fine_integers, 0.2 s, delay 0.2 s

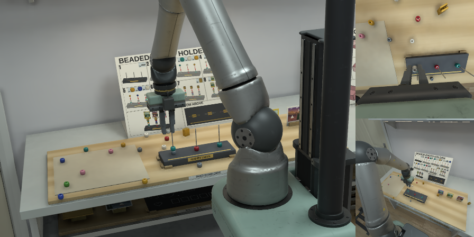R 175 -409 107, 0 0 -100, -100 -3 0, 15. Base. Camera 416 990 682, -18 -92 -36, -97 22 -6
17450,-40918,10697,-22589,21814,-56,1531,0,0,0

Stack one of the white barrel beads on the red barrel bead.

10651,-38485,13793,-22595,21815,33,1032,-3,0,1
